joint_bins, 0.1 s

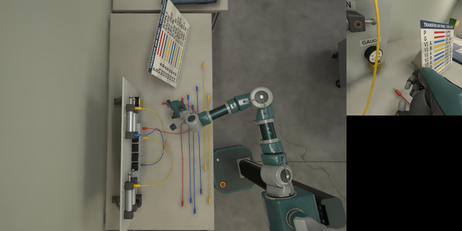R joints 108 95 -121 107 -142 66 -65, 470 -555 124, 38 1 -92, 18 -98 7, 14, tips 17 27 107, 17 68 108, 6 44 74, -10 40 66, -21 39 60. Torso joints 726. Camera 467 -437 1320, -1 -7 -100, -98 18 0

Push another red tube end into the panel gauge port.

122 122 123 112 131 110 130 38 128 128 128 128 128 128 128 128 128 128 128 128 128 128 128 128
